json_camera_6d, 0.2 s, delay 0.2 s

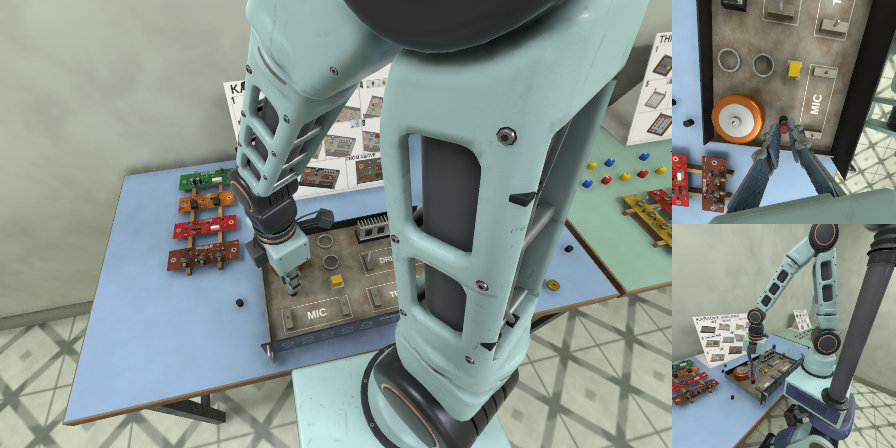R -92 113 625, 0 59 81, 60 64 -47, 14. Base. Camera 644, 0 -59 -81
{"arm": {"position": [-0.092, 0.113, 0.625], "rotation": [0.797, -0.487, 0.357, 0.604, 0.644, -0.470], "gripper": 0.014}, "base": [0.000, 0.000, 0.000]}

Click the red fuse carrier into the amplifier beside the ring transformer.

{"arm": {"position": [-0.092, 0.119, 0.633], "rotation": [0.797, -0.487, 0.357, 0.604, 0.644, -0.469], "gripper": 0.000}, "base": [0.000, 0.000, 0.000]}
